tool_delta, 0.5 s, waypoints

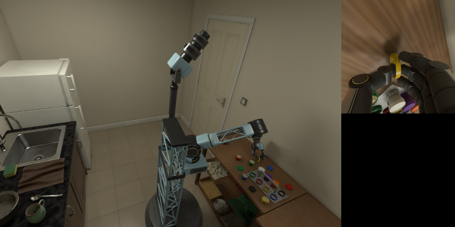R 990 1209 1187, 31 89 -35, 86 -42 -31, 0, tips 0 -12 175, 30 10 177, 0 11 178, -30 9 177. Base. Camera 1261, 4 53 85, 100 -7 0

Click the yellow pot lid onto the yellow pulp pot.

R500500502t500499501i500501500m500500500r500501500 B500500500
